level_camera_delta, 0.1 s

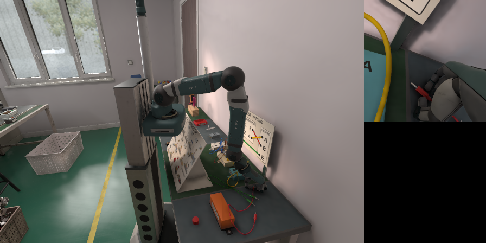R 340 695 666, 0 100 0, 91 0 -42, 8, tips 17 31 107, 18 65 108, 6 44 74. Base. Camera 1491, -2 40 92, 100 4 0

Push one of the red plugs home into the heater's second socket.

R499501500500500500497t500501500i500495500m500500500 B500500500
